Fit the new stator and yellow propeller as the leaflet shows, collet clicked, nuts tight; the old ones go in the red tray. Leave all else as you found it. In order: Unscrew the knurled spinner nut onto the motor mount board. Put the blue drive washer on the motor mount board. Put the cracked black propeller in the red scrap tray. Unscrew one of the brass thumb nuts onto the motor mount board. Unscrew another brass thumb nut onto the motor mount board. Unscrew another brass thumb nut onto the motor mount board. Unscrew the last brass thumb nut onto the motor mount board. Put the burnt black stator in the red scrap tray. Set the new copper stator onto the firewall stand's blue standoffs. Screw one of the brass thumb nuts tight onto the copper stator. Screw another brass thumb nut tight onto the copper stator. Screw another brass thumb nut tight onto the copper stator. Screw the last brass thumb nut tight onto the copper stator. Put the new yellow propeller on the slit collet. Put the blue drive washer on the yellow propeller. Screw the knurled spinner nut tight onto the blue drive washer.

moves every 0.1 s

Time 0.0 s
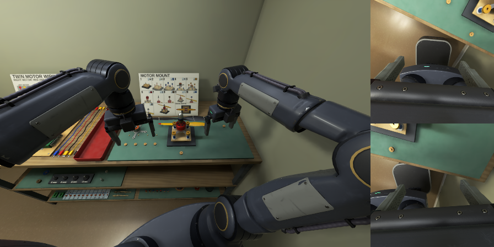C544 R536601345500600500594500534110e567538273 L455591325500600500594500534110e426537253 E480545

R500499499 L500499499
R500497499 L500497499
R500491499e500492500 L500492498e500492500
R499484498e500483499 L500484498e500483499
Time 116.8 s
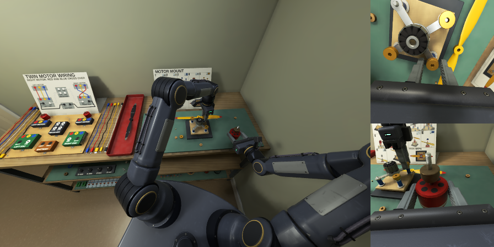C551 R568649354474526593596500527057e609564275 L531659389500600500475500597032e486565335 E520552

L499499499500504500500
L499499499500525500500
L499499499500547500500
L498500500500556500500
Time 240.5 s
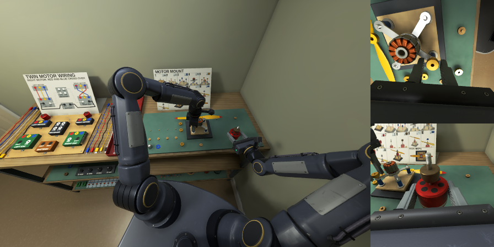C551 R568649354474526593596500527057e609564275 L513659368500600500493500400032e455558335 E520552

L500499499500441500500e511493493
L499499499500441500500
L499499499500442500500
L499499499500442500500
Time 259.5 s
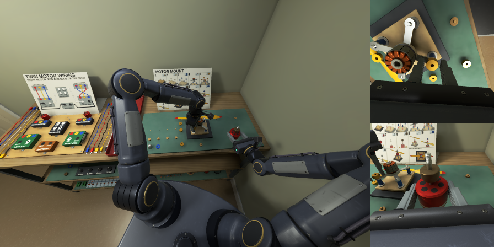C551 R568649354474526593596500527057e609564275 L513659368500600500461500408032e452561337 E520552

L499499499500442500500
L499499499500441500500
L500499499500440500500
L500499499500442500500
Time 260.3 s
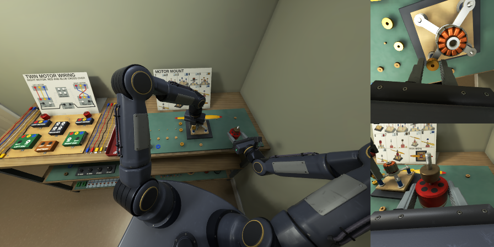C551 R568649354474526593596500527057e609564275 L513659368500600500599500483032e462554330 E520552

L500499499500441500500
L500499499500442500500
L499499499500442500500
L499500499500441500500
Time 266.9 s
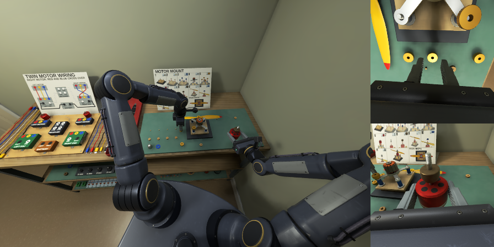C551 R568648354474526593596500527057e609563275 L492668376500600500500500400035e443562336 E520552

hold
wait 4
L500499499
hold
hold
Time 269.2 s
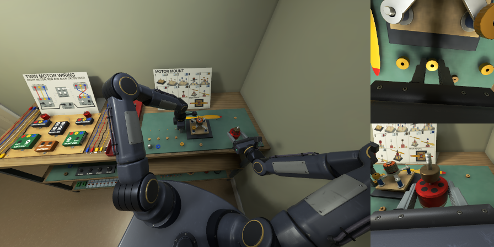C551 R568648354474526593596500527057e609563275 L493677376500600500507500400023e446566340 E520552

L500489499
L500480499500498500500
L500480499500489500500
L501482500500477500500
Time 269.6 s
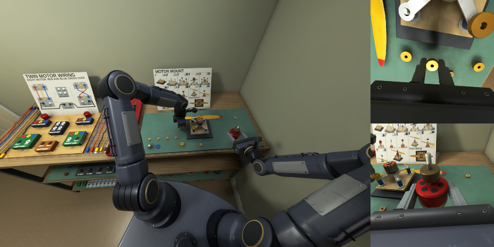C551 R568648354474526593596500527057e609563275 L493670376500600500519500402023e445563337 E520552

L503478500500464500500
L506472501500454500500
L509471502500448500500
L512473503500447500500
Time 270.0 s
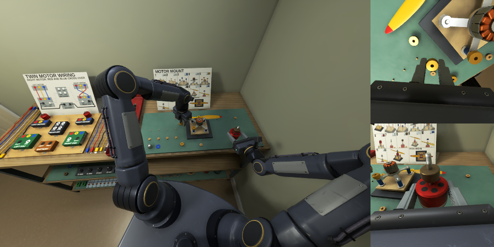C551 R568648354474526593596500527057e609563275 L496658377500600500579500439023e450556332 E520552

L516475505500448500500e516492495
L519478506500447500500
L523481507500446500500
L525484507500446500500
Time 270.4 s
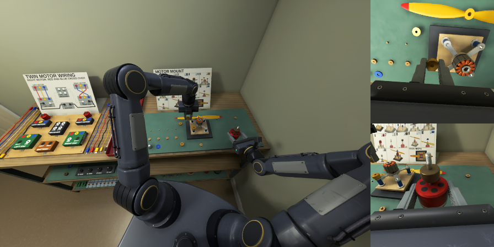C551 R568649354474526593596500527057e609564275 L505650380500600500599500514023e458553329 E520552

L526487508500448500500
L527490508500446499500
L527493508501447499500
L527494509501448500500
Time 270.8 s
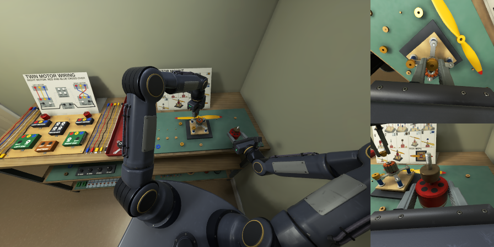C551 R568649354474526593596500527057e609564275 L517646384500600500557500582023e470553329 E520552

L529496509500446500500e531511504
L527498509500449500500e528513504
L523501507500454500500
L519503505501463500500
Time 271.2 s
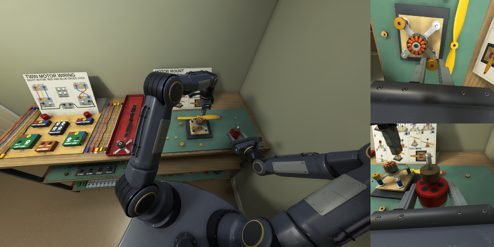C551 R568649354474526593596500527057e609564275 L528645388500600499494501600023e483558330 E520552

L512507504501477499500
L506509502501490499500
L501506500500497500500
hold
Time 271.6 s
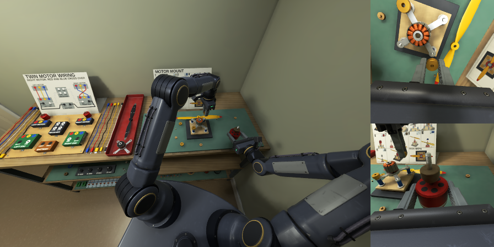C551 R568649354474526593596500527057e609564275 L532649389500600500472500596023e488561330 E520552

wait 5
L498499499
hold
hold
hold
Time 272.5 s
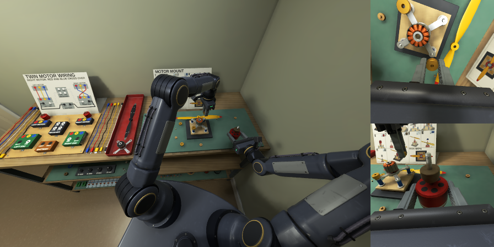C551 R568649354474526593596500527057e609564275 L531649389500600500472500596023e488561330 E520552

L499507499
L499515499
L498518499
L499517499
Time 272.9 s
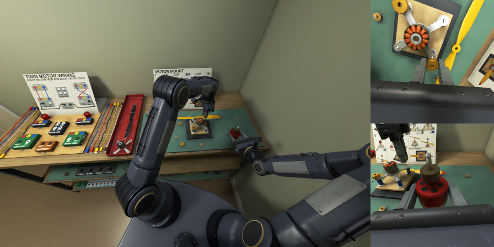C551 R568649354474526593596500527057e609564275 L531654389500600500472500596023e488562332 E520552

L499513500
L499509499
hold
hold
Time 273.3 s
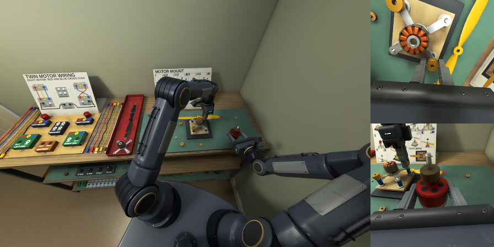C551 R568649354474526593596500527057e609564275 L531658389500600500472500596023e489564333 E520552

L499501499500524500500
L499501499500549500500
L499501499500558500500
L499501499500560500500
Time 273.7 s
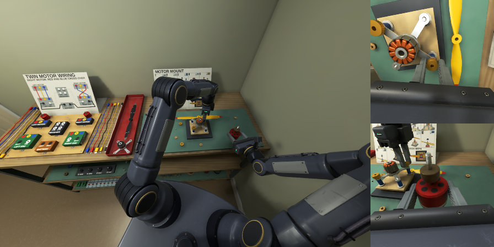C551 R568649354474526593596500527057e609564275 L531658389500600500529500596023e486565335 E520552

L499501499500560500500e485507512
L499501499500559500500
L499501499500559500500
L499501499500559500500
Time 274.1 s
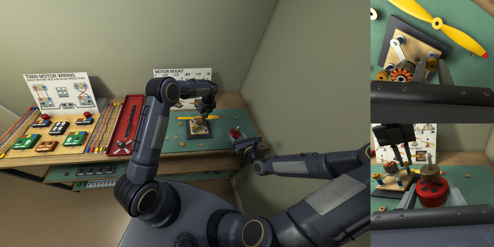C551 R568649354474526593596500527057e609564275 L531659389500600500589500546023e480567339 E520552

L499501499500559500500
L499501498500559500500
L498501498500560500500
L498501498500558500500
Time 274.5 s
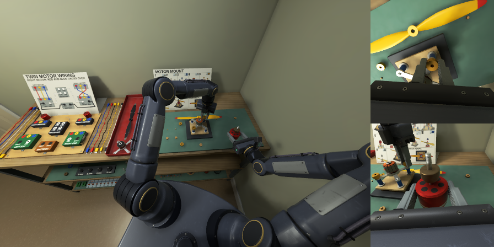C551 R568649354474526593596500527057e609564275 L531659389500600500587500450023e476570342 E520552

L498501498500560501500
L498501498500561501500e490512509
L498501499500559500500
L498501499500559500500
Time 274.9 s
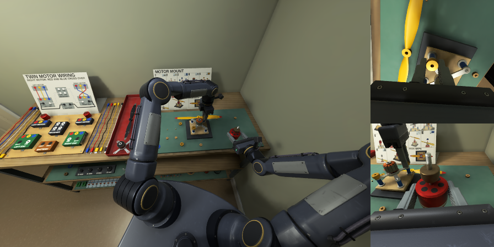C551 R568649354474526593596500527057e609564275 L532658389500600500526500403023e471573345 E520552

L498501499500560501500
L498501499500559501500
L498501499500559500500
L498501499500559500500e492512507
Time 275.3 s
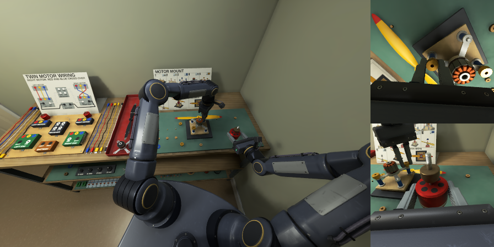C551 R568649354474526593596500527057e609564275 L532659389500600500432500427023e469577348 E520552

L498501499501559500500
L498501499500559500500
L498501499500559500500
L498501500500556500500
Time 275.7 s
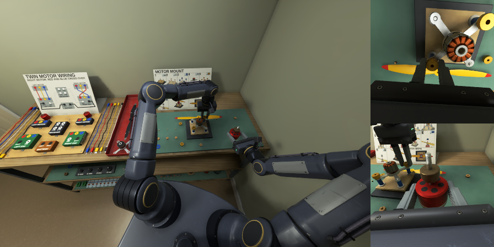C551 R568649354474526593596500527057e609564275 L531659389500600500400500508023e466581350 E520552

L498501500500534500500
L498501500501513500500
hold
L499501499500500500500
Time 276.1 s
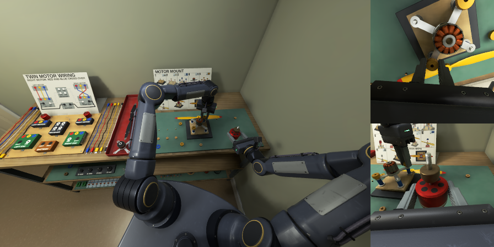C551 R568649354474526593596500527057e609564275 L531659389500600500407500538023e465582350 E520552

L499501499500500500510
L499501499500500500508e499505502
hold
hold
